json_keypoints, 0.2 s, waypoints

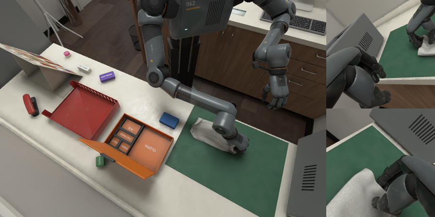R 629 46 18, 1 0 -100, 63 78 1, 13, tips 16 31 123, 25 61 125, 6 61 125, -14 61 121. L 497 227 129, 18 -2 -98, -98 9 -18, 27, tips 17 -25 123, 25 -68 124, 6 -69 125, -15 -69 121. Base. Camera 747 -298 800, -45 5 -89, 22 97 -5
{"right": {"points": [628.2, 45.7, 137.9, 618.4, 33.2, 17.8, 639.3, 59.2, 18.0], "thumb": [16.5, 31.1, 123.1], "index": [24.8, 61.1, 124.8], "middle": [5.6, 60.8, 124.7], "ring": [-13.9, 61.3, 120.9]}, "left": {"points": [475.8, 230.3, 246.6, 474.4, 229.5, 124.4, 520.4, 225.1, 132.9], "thumb": [16.8, -25.2, 123.5], "index": [25.5, -68.4, 124.4], "middle": [5.6, -68.8, 124.6], "ring": [-14.5, -68.7, 120.7]}, "base": [0.0, 0.0, 0.000]}

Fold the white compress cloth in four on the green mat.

{"right": {"points": [626.2, 42.1, 133.7, 618.1, 32.0, 13.7, 635.1, 53.2, 13.8], "thumb": [16.5, 34.1, 124.1], "index": [24.3, 56.2, 124.8], "middle": [5.6, 56.5, 124.7], "ring": [-13.9, 57.0, 120.9]}, "left": {"points": [476.4, 230.5, 246.1, 474.7, 229.8, 123.8, 521.1, 225.3, 132.4], "thumb": [16.7, -24.9, 123.5], "index": [25.7, -67.9, 124.5], "middle": [5.6, -68.3, 124.4], "ring": [-14.7, -68.0, 120.7]}}
